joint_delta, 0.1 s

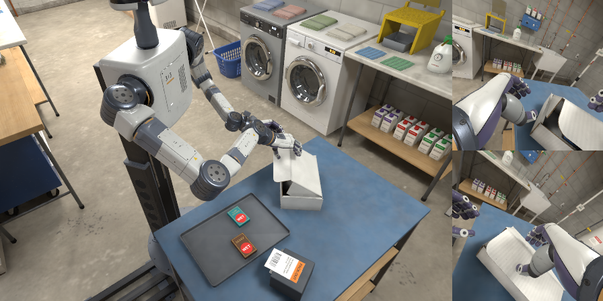R joints 59 11 -94 94 11 -57 70, 511 143 975, 21 13 -97, 80 55 24, 58, tips 15 10 125, 21 83 125, 4 83 126, -12 84 122, -27 86 109. L joints -19 38 -30 114 -55 -56 158, 446 275 933, 81 -28 -51, -40 -91 -13, 40, tips 15 -19 124, 20 -74 125, 4 -74 125, -12 -74 122, -27 -76 109. Torso joints 862. Base. Camera 651 -788 1860, -30 67 -68, 93 36 -5

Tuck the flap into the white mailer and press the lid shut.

R508490499482540498481499t500500500i500501500m500500500l500500500 L511542492528580502409501t500500500i500500500m500500500r500501500l500500500 B500500500
